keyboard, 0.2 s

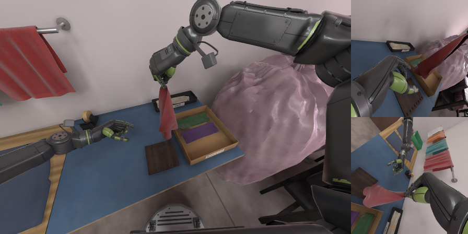R -43 225 378, -8 93 36, -97 1 -25, 0, tips 11 49 123, 22 45 124, 6 45 62, -10 43 56, -22 42 51. L -211 430 314, 93 37 -7, -5 -6 -100, 40, tips 15 -12 127, 17 -85 128, 5 -49 101, -10 -40 66, -22 -39 60. Base. Head -3 46. Camera 1423, 0 72 69, 100 0 0

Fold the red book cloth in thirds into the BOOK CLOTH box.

L> z56 thumb 0 9 -3 index 4 -10 -2 middle 1 -28 7
